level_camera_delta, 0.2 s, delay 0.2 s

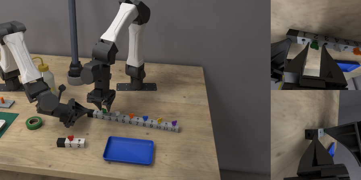R -191 678 832, 87 45 20, 44 -89 9, 0. L -117 664 827, -6 96 -26, 97 0 -24, 32. Camera 710, 1 57 82, 100 -1 0

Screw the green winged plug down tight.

R500500500500500500500 L496500500500398501500
